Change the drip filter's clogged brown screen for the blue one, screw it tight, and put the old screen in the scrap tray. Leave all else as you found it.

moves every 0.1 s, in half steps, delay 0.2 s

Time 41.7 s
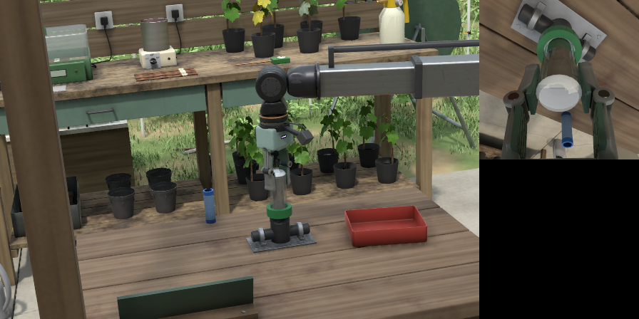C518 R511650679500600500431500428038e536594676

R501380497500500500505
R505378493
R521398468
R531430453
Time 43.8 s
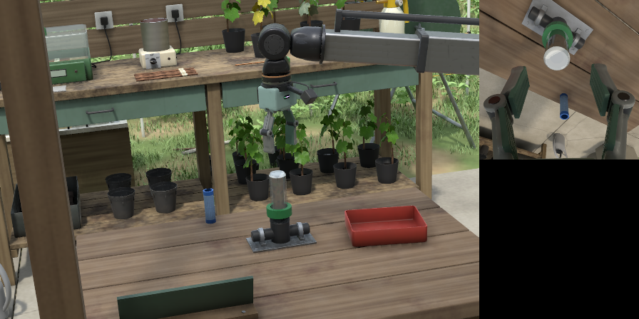C518 R513629675500600500431500428062e538575673

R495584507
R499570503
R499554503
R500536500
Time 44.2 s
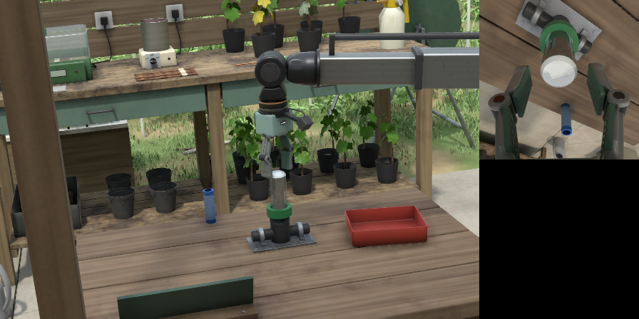C518 R511645678500600500431500428054e536589676

hold
hold
hold
R500500500500500500478
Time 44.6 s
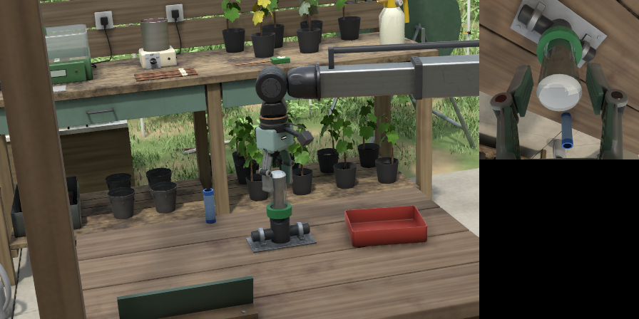C518 R511652679500600500431500428054e536595676

hold
hold
hold
hold
hold
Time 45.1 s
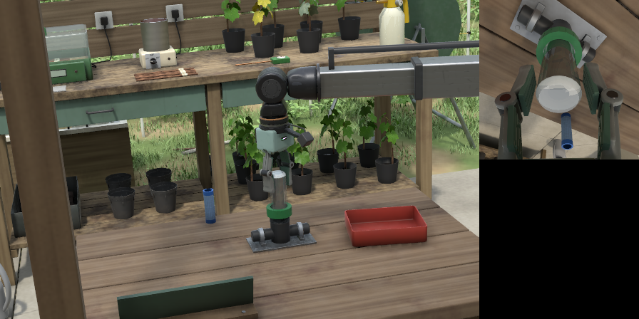C518 R511652678500600500431500428039e536595676

hold
R500500500500500500494
hold
hold
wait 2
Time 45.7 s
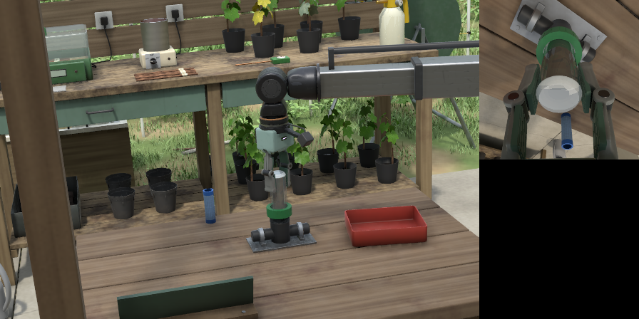C518 R511652678500600500431500428037e536595676

R500494500
R500486500
R500482500500492500500
R500484500500484500500
R500486500500474500500
R500490500500470500500
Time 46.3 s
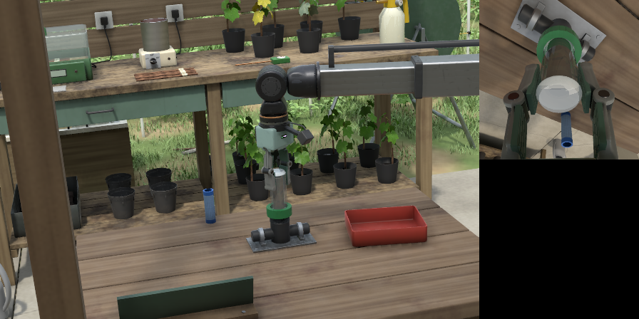C518 R511651678500600500431500428037e536594676

R500490500500476500500
hold
hold
hold
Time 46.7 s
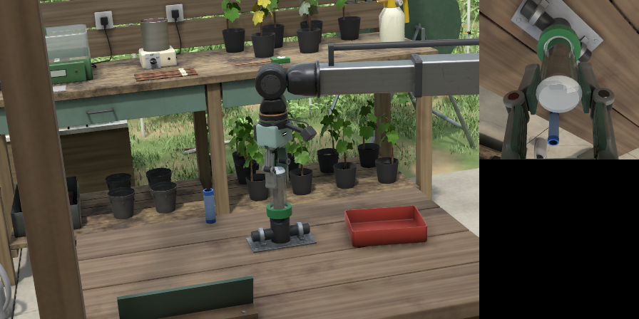C518 R511650678500600500443500418037e536593676

hold
R503488501500494500500
R503486501500486500500
R503488501500476500500
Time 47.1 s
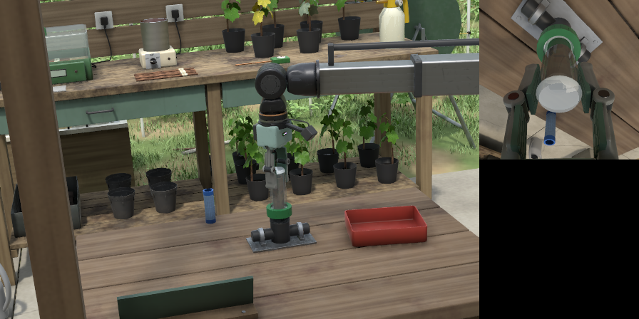C518 R511650678500600500445500417037e536593676

R500498500500468500500
R500500500500460500500
R500500500500458500500
R500500500500470500500
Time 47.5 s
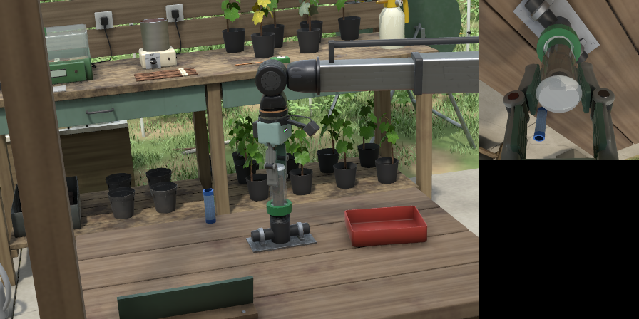C518 R511648679500600500457500410037e536591676

hold
R500500500500494500500
hold
hold
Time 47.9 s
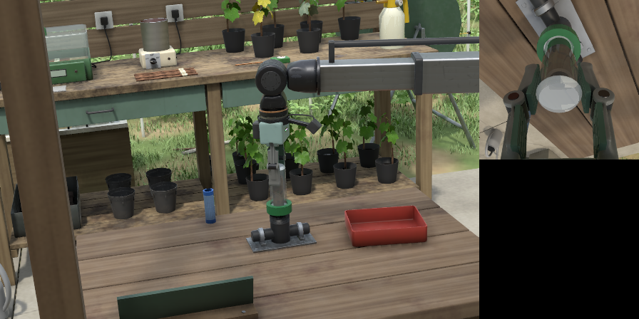C518 R511648679500600500471500404037e536591676

hold
R500476500
R500452500
R500418500
R502398499
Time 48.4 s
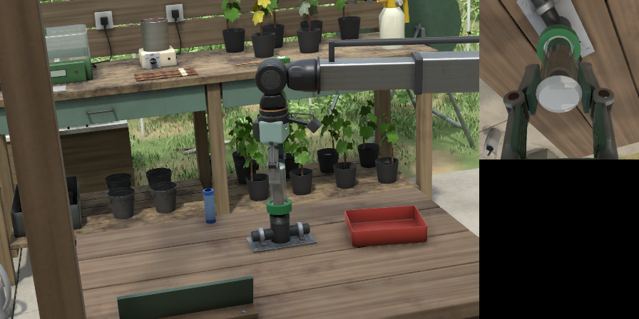C518 R511646679500600500472500404037e536591676

R505384493
R511386483500502500500
R530412454500506500500
R549446427500508500500
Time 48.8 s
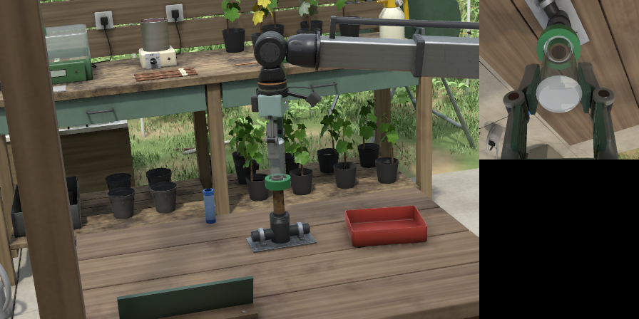C518 R511630678500600500472500404037e536578676

R564484405500512500500
R571512397499512498500
R567546406499512498500
R556576419499510498500
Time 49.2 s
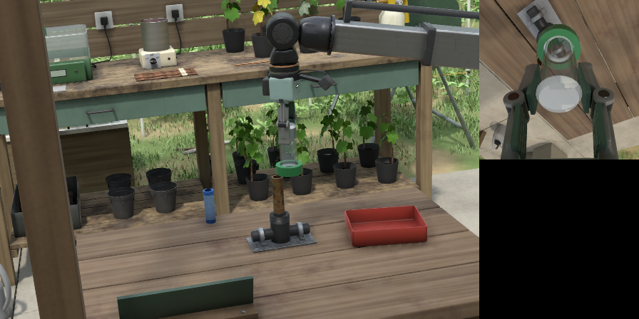C518 R517621669499600500468500405037e542568667

R538602445
R523620467500504500500
R512630484
R505634493
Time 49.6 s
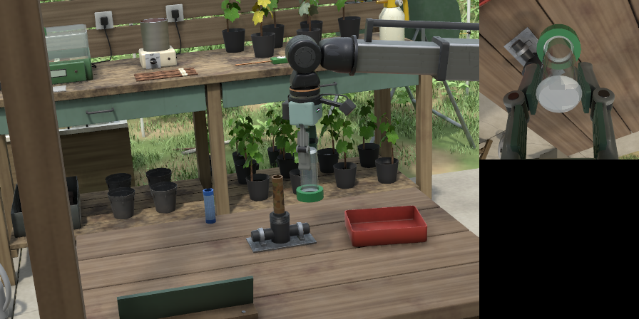C518 R527631655500600500463500407037e552577655

R501628497
R500620500
R500596500
R500572500
